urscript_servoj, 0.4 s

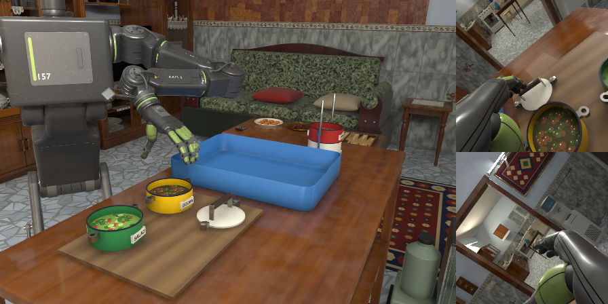R joints 19 16 17 125 75 -62 64, 467 -175 386, 19 97 14, 98 -20 7, 96, tips 15 -12 123, 21 106 124, 4 106 125, -13 107 122, -28 104 102. L joints 64 50 -81 136 28 -108 108, 410 202 125, 14 1 -99, -85 -51 -12, 96, tips 15 28 114, 21 -121 115, 4 -122 116, -13 -122 112, -28 -118 91. Torso joints 424. Base. Camera 1311 -52 459, -86 41 -32, 42 91 2
servoj([0.3299, 0.2834, 0.3038, 2.1876, 1.3147, -1.0783, 1.1146]) # right
rq_move(0) # right
set_thumb([0.015, -0.012, 0.123]) # right
set_index([0.021, 0.106, 0.124]) # right
set_middle([0.004, 0.106, 0.125]) # right
set_ring([-0.013, 0.107, 0.122]) # right
set_little([-0.028, 0.104, 0.102]) # right
servoj([1.1229, 0.8692, -1.4128, 2.3816, 0.4880, -1.8851, 1.8841]) # left
rq_move(0) # left
set_thumb([0.015, 0.028, 0.114]) # left
set_index([0.021, -0.121, 0.115]) # left
set_middle([0.004, -0.122, 0.116]) # left
set_ring([-0.013, -0.122, 0.112]) # left
set_little([-0.028, -0.118, 0.091]) # left
set_torso([0.424])
set_base([0.000, 0.000, 0.0000])

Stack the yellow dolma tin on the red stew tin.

servoj([1.1073, 0.8327, -1.4212, 2.2801, 0.5412, -1.8685, 1.8290]) # left
rq_move(1) # left
set_thumb([0.016, 0.027, 0.114]) # left
set_middle([0.004, -0.122, 0.115]) # left
set_ring([-0.012, -0.123, 0.112]) # left
set_base([0.000, 0.000, 0.0001])
